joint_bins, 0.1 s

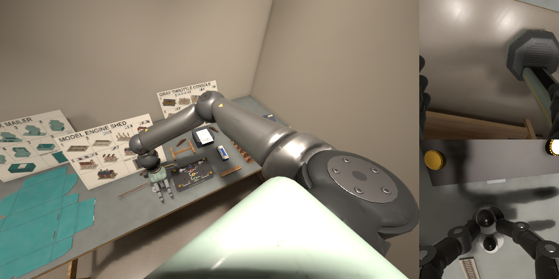R joints 83 8 -113 81 -66 -5 -6, 515 -21 46, 2 -1 -100, -98 19 -2, 14, tips 0 -18 144, 23 86 142, 0 14 146, -23 89 140. L joints 12 146 -26 128 -48 37 -146, 318 485 383, 0 0 -100, 0 -100 0, 126, tips 0 76 145, 23 -74 147, 0 -74 147, -23 -74 147. Torso joints 868. Base. Head -34 49. Camera 119 -42 742, 54 -37 -75, -57 -82 0

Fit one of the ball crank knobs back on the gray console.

134 136 130 140 124 129 131 1 128 128 128 128 128 128 128 128 128 128 128 128 128 128 128 128 128 128 128 255 128 128 128 128 128 128 128 128 128 128 128 128 128 128 128 128 128 128
